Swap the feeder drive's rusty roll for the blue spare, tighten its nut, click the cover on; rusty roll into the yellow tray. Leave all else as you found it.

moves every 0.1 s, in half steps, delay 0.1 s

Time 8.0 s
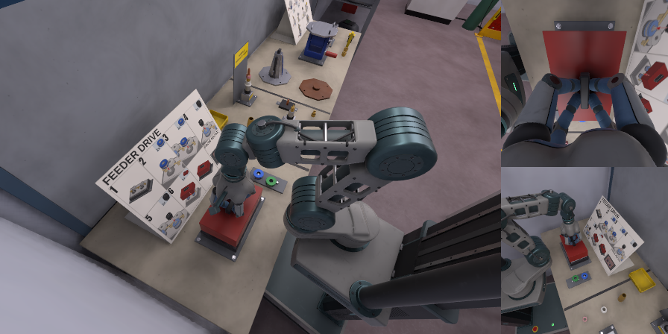C555 R497654327500600500466500594021t500481656i520500657m500520657r481500656e565569314

R497422495500478500500
R493440489501470498500
R488464479501464498500
R485480470498462499500
R483488463498462499500
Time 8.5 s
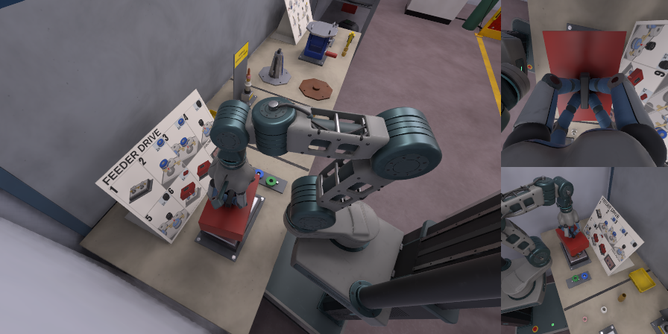C555 R496639325500600500447500585021t500481656i520500657m500520657r481500656e567569315

R481494460500462500500
R480498458500460500500
R480498458500462500500
R477498459500462500500
R478498457500462500500
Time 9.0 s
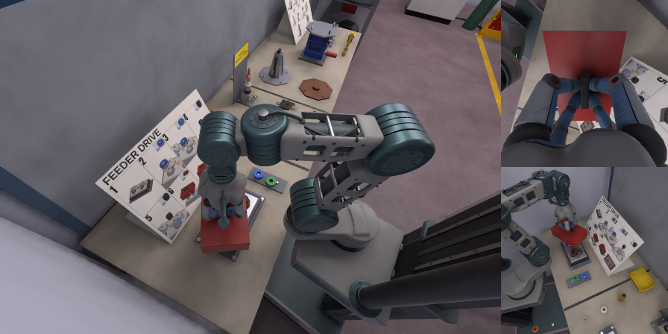C555 R491637314500600500421500561021t500481656i520500657m500520657r481500656e563568316

R480500458500462500500
R480500458499462502500
R480498458497462501500
R480498458498462499500
R480498458500462500500t500526484
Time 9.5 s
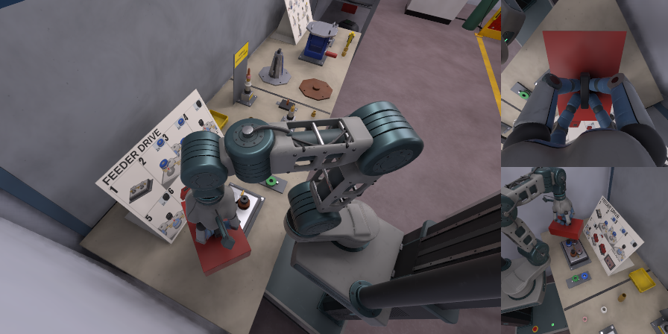C555 R485637303500600500405500531021t500481656i520500657m500520657r481500656e556567315

R478498457500462500500
R478498457499462502500
R480500458499462502500
R480506458500462500500
R480512458500462500500
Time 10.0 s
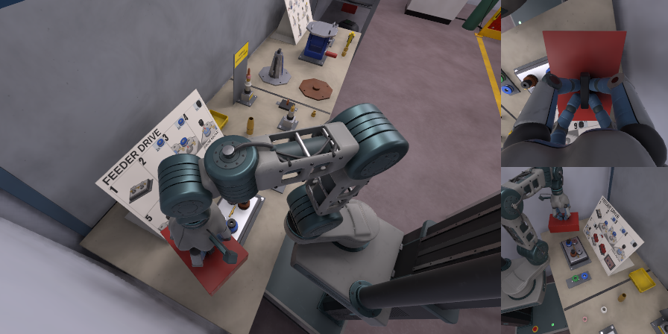C555 R480637292500600500400500496021t500481656i520500657m500520657r481500656e549567312

R479532460500464500500
R484558465500468500500
R489584475498478499500
R495600490497490501500
R500596500
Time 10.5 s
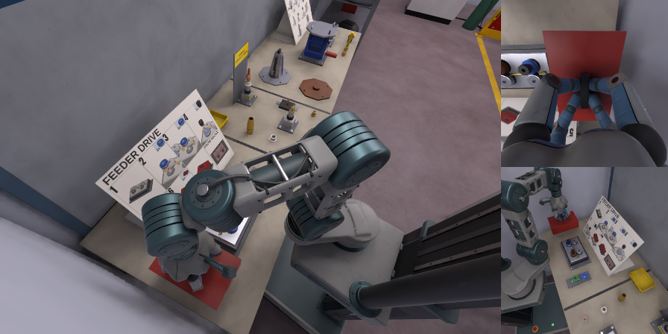C555 R475649282501600501406501467021t500481656i520500657m500520657r481500656e540568308

R503578503
R501554503
R501534503
R501518503
hold
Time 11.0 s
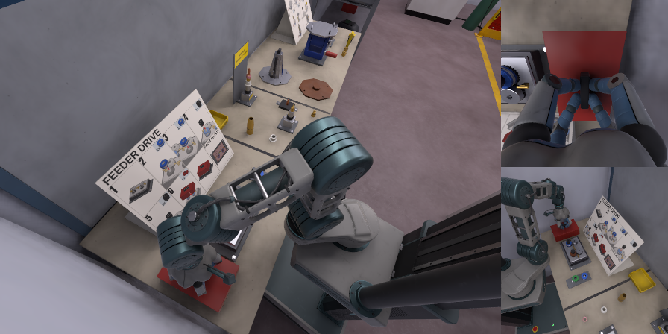C555 R475668282500600500406500466021t500481656i520500657m500520657r481500656e534569306

R500500500
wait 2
R500502500t500513493i479500488m500479488r520500489
Rt500501500i501500500m500499500r501500500
Rt500498500i502500500m500502500r498500500
Rt500496500i504500500m500504500r496500500
R500502500t500492500i507500500m500507500r492500500
Rt500491500i508500500m500509500r491500500
Rt500492500i507500500r491500500
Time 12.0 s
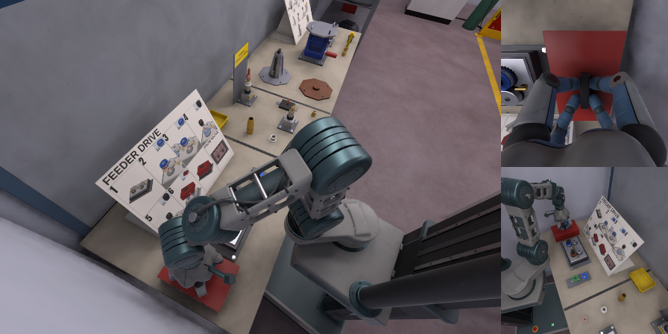C555 R475669282500600500406500466030t500476657i525500657m500525657r476500657e534569306

Rt500497500i503500500m500503500r496500500
Rr499500501
Rt500501501r501500501
R500486500
R500462500500502500500m500499500
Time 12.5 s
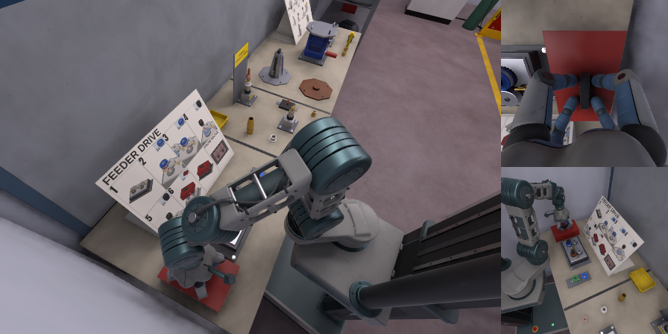C555 R476668282500600500406500466043t500469657i531500657m500531657r469500657e534569306

R503436505500510500500
R507420511500520500500
R516428528501530498500
R530456550501536498500
R540480570500538500500
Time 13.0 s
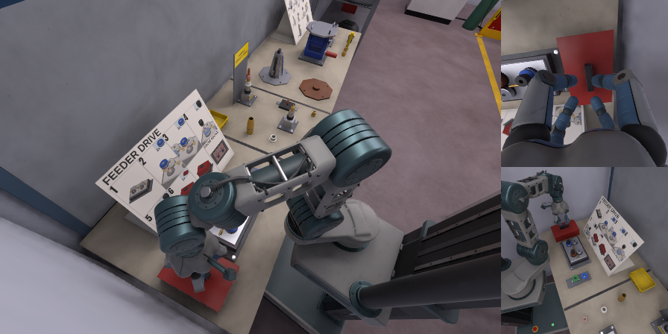C555 R478652286500600500402500482041t500470658i531500657m500530657r470500658e542567309

R548494579500538500500
R549498581501540498500
R548500581501540498500
R548500581501538498500
R549500581501538498500
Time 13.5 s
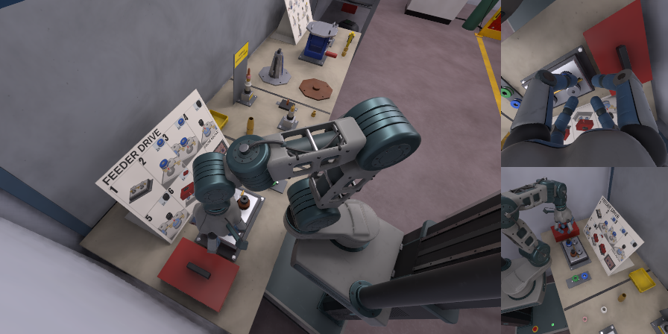C555 R491651309500600499402500521041t500470658i531500657m500530657r470500658e560568319

R549500581501540498500
R549500581503540499500
R548508581503538499500
R546524578501536498500
R538544565501530498500
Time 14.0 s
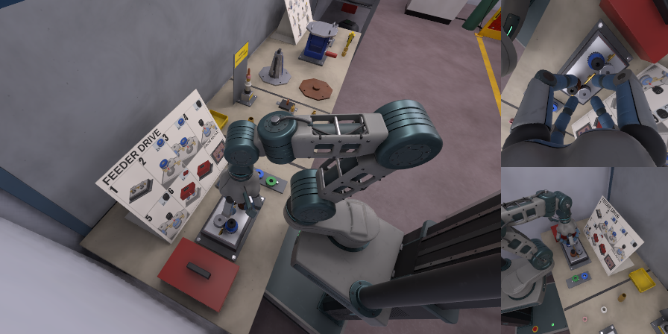C555 R503653330500600500415500553041t500470658i531500657m500530657r470500658e573571321

R523560539500518500500
R510556516502508501500
R501536503
R497518501e493494535
R497514501500500500500e498492579
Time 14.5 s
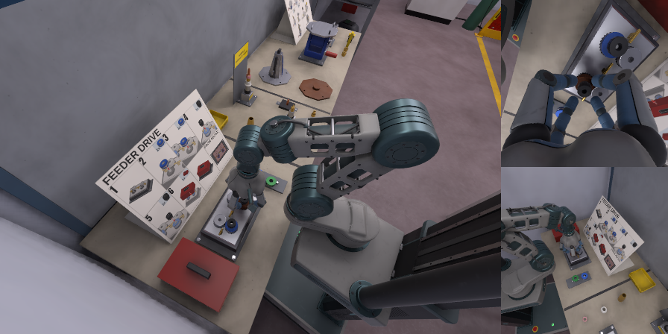C555 R506664335500600500420500560041t500470658i531500657m500530657r470500658e571570322

R501512503e501494582
R504508499e502498545
hold
hold
hold
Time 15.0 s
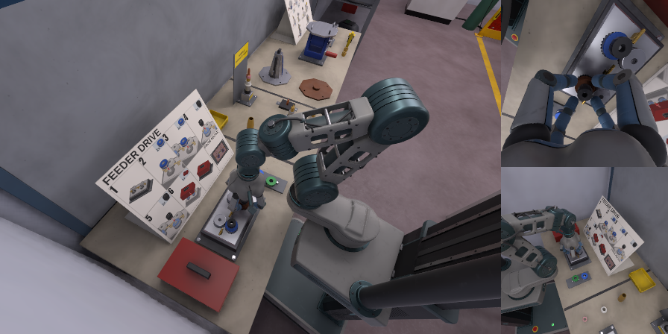C555 R506666335500600500420500560041t500470658i531500657m500530657r470500658e571569335

Rt500506500i496500501m500496501r505500500
hold
Rt500506500i496500500m500496500r505500500
Rt500506500i494500500m500494500r505500500
Rt500506500i494500500m500494500r505500500
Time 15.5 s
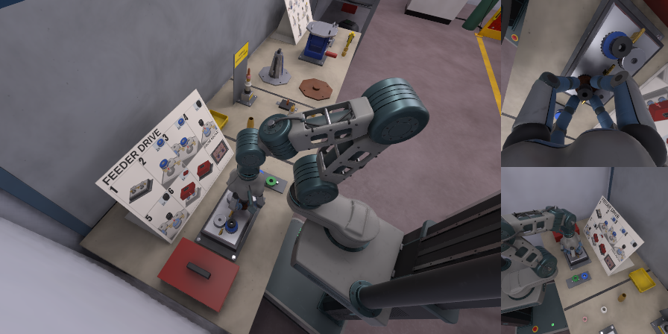C555 R506666335500600500420500560032t500476658i527500658m500526658r475500658e571569335

Rt500506500r505500500
Rt500501500i494500500r505500500
Rt500503499i498500499m500497499r501500499
Rt500512494i484500492m500483491r515500492
Rt500523487i470500481m500468480r530500481
R500500500500496500500t500530481i460500471m500458470r540500471
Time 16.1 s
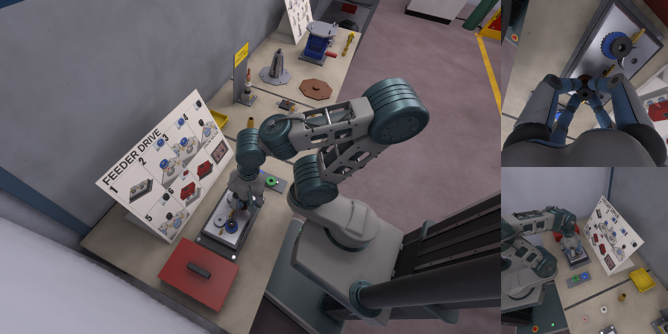C555 R506666335500600500420500560023t500480658i521500657m500522658r479500657e571569335

R500498500500462500500t500528482r539500472
R500496500500424500500m500460471
R497496501500402500500i462500473r538500473e498496533
R497496501500396500500e494492551
R498496499500396500500e491490560
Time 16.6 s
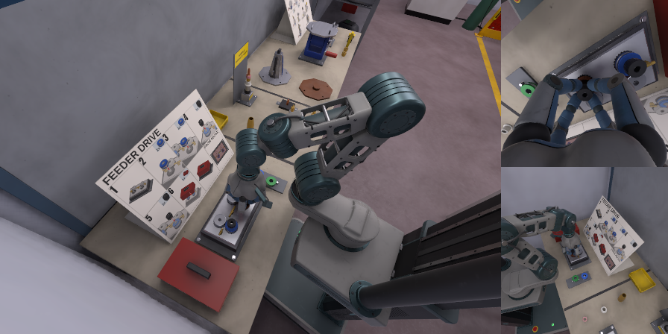C555 R506666335500600500401500510021t500481657i520500657m500521657r480500657e570569339

R498496499500396500500
R498496499500398500500
R499496497500398500500
R499496497498396499500
R501496498500396500500
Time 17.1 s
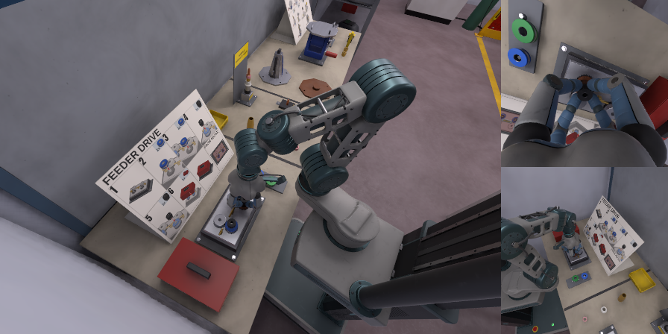C555 R506666335500600500433500426021t500481657i520500657m500521657r480500657e569567348

R501496498500396500500
R501496498500396500500
R501496498500396500500
R501496498500396500500
R501496498500396500500
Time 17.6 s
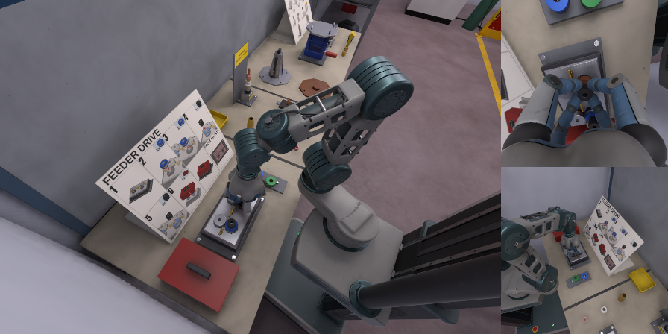C555 R506666335500600500520500402021t500481657i520500657m500521657r480500657e568567350

R501496498500396500500
R503496499500398500500
R503496499500402500500
R503496499500434500500
R503496499500472500500
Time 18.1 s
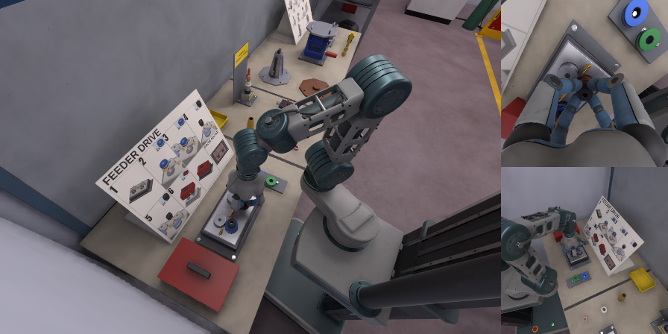C555 R506666335500600500589500454021t500481657i520500657m500521657r480500657e568567351

hold
hold
R503496499500504500500t500522487i468500480m500466479r531500480
Rt500509496i487500494m500486494r513500494
R503496499500504500500t500499500i501500500m500501500r499500500
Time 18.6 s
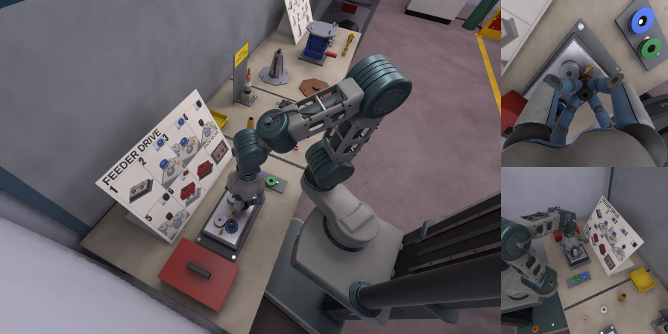C555 R506666335500600500591500459021t500481657i520500657m500521657r480500657e568567351

R503496499500512500500t500497500i503500500m500503500r497500500
R502498501500544500500t500496500i505500500m500505500r495500500
R502500501500580500500t500492499i508500499m500508499r492500499
R502500501500600500500t500491499i507500500m500506500r493500500
R500500500500606500500t500494500i504500500m500503500r496500500
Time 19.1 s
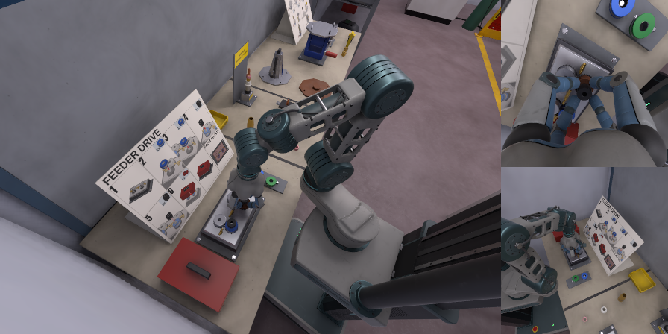C555 R506666335500600500568500427035t500474657i527500657m500527657r474500657e568567351

R500500500500608500500t500499500
R500502500500608500500
R500500500500608500500t500501500
R500498500500608500500e497500501
R500500500498608499500
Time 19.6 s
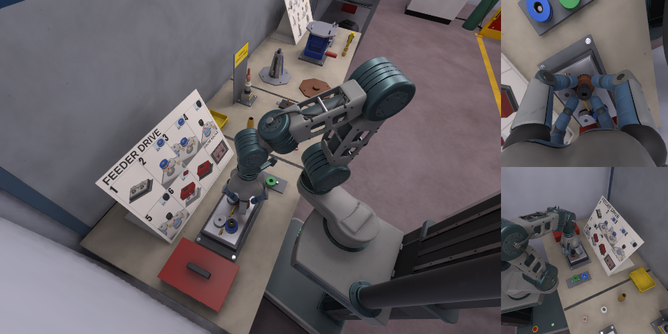C555 R506666335500600500478500402039t500471657i530500657m500529657r471500657e569567349

R500500500498608499500
R500500500500608500500
R500500500500608500500
R502500501500606500500
R500500500500606500500
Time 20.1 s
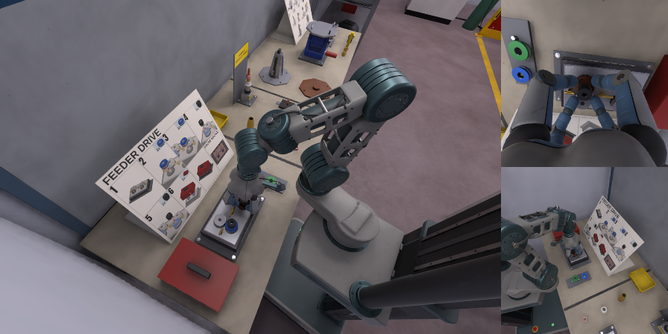C555 R506666335500600500407500464040t500471657i530500657m500529657r471500657e569567348

R500500500500608500500e499500497
R500500500500608500500
R499500502500608500500e499500504
R500500500500608500500
R502500501500608500500
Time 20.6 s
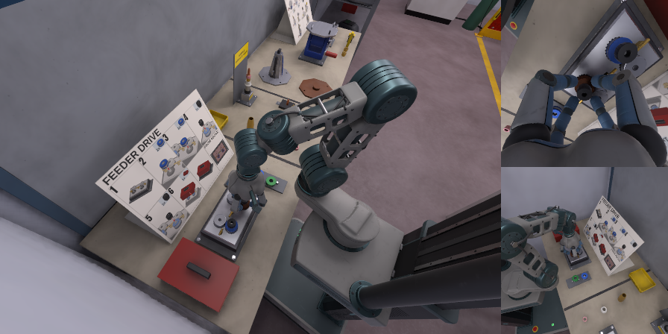C555 R506666335500600500424500565040t500471657i530500657m500529657r471500657e569567347

R501500498499606502500e501498503
R500500500499606502500
R499498502498608499500e501500504
R500500500498608499500
R500500500500608500500e500500500
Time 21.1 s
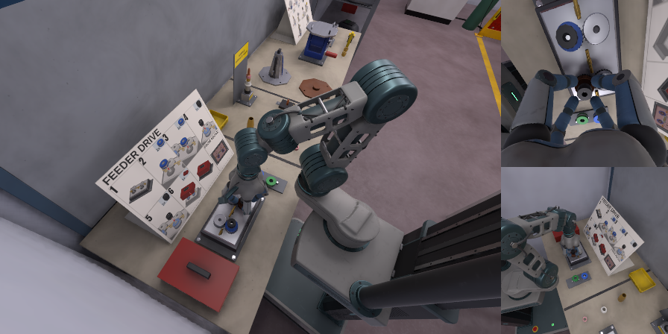C555 R506666335500600500501500600040t500471657i530500657m500529657r471500657e569567347

R500500500500608500500
R500500500500600500500e500498500
R500500500500564500500
hold
R500500500500504500500
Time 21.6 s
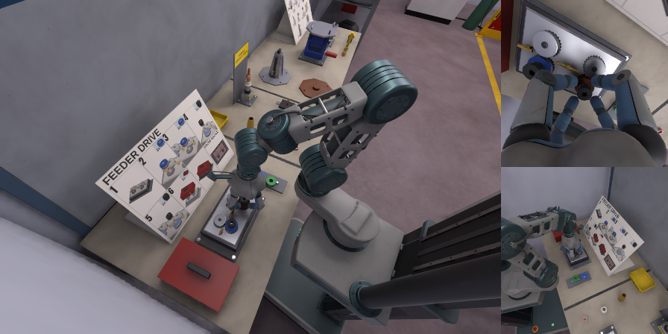C555 R506666335500600500571500571040t500471657i530500657m500529657r471500657e569567347

hold
hold
Rt500504500i496500500m500495500r504500500
hold
Rt500504500i496500500m500495500
Rt500504500i496500500m500495500r504500500
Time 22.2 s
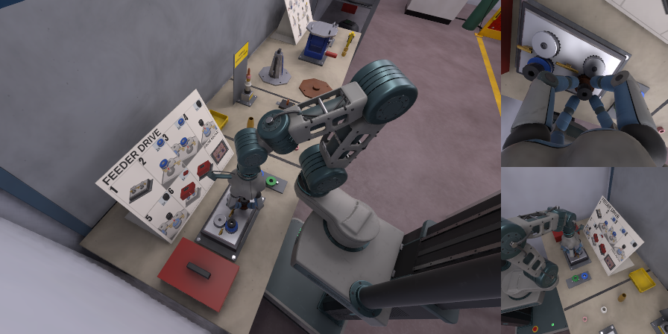C555 R506666335500600500571500571032t500474657i526500657m500525658r474500657e569567347

Rt500504500i496500500m500495500r504500501
Rt500504500i496500500m500495500
Rt500505500i496500500m500499500r504500500
Rt500499500i495500500r505500500
Rt500505498i493500497m500491496r508500497
Rt500515492i478500488m500474487r523500488
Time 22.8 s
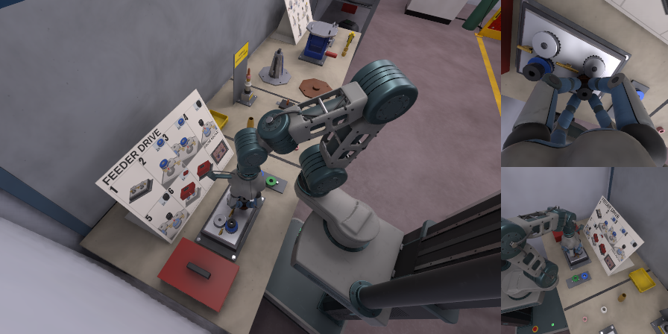C555 R506666335500600500571500571026t500478658i522500658m500522658r479500658e569567347

R500500500t500525485i465500476m500462475r536500475
Rt500527483i461500472m500459470r540500471
R500498500500476500500m500460471
R500496500500432500500r538500472
R500496500500400500500
R500496500499388502500t500525485
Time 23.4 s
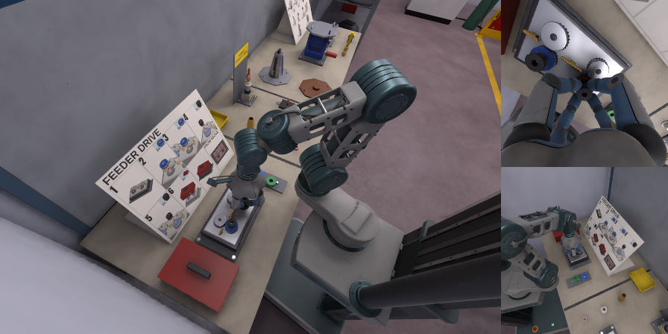C555 R506666335500600500546500589021t500480656i520500657m500520657r480500657e569567347

R500496500499386502500
R500496500500386500500
R500496500500386500500
R500496500498386499500
R500496500498386499500
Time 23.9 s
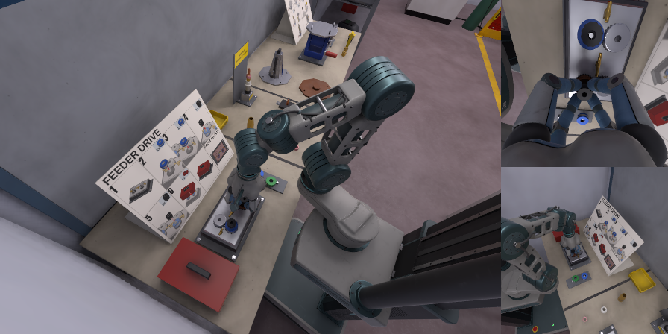C555 R506666335500600500447500585021t500480656i520500657m500520657r480500657e568567349

R500496500500388500500
R500496500500388500500
R500496500500386500500
R500496500500386500500
R501496498500388500500
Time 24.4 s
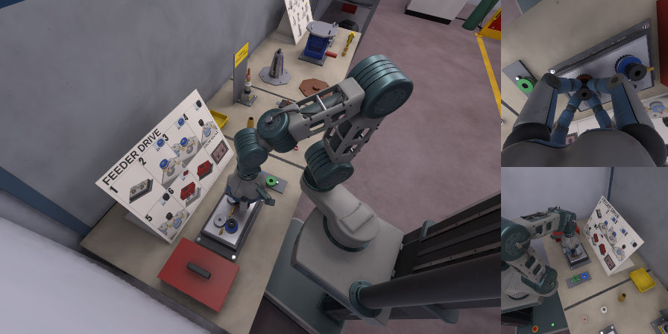C555 R506666335500600500400500499021t500480656i520500657m500520657r480500657e568567351

R500496500500388500500
R502496501501386498500
R502496501500386500500
R502496501500386500500
R502496501502386501500
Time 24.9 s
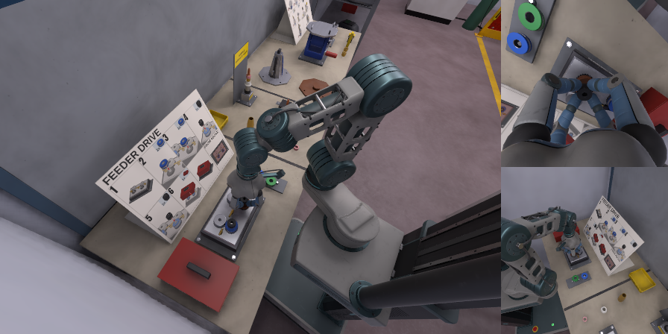C555 R506666335500600499458499409021t500480656i520500657m500520657r480500657e568567352

R502496501502388501500
R502496501500388500500
R502496501500386500500
R500496500502386501500
R500496500502388501500
